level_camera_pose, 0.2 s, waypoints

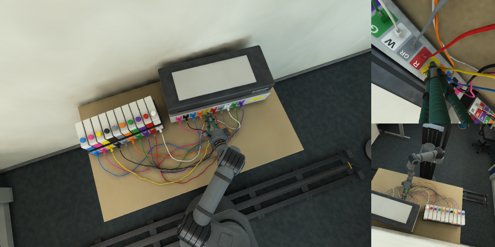R 126 1235 388, -23 43 87, 11 90 -42, 15. Base. Camera 1303, -1 96 27, 100 1 0
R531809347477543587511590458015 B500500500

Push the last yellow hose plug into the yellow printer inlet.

R531809351478543587511590458000
